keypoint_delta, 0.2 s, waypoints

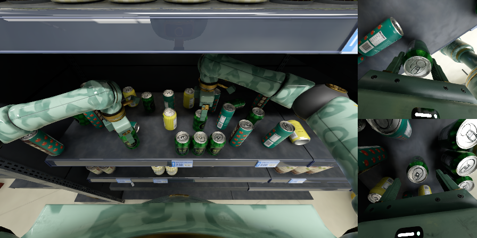R 105 386 378, 0 100 0, -9 0 -100, 92. L -213 421 269, -1 100 0, 62 0 -78, 65. Base. Head 0 50. Camera 525, 0 77 64, 100 0 0

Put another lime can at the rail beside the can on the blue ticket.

R500500499499500500500500500 L557498493483500500519501499 B500500500 E499500
